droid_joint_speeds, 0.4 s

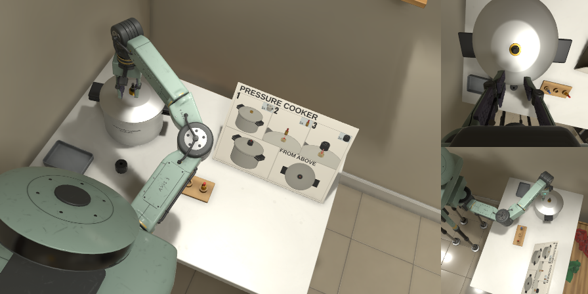R joints 21 107 -79 79 -75 104 -133, 751 202 996, -1 0 -100, 26 -96 0, 36. Torso joints 618. Base. Camera -121 -265 2185, 56 9 -83, 35 -93 13

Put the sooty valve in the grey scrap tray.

[-0.33, 0.02, -0.12, -0.67, -0.12, 0.05, -0.37, 0.70, 0.000, 0.000, 0.000, 0.000]
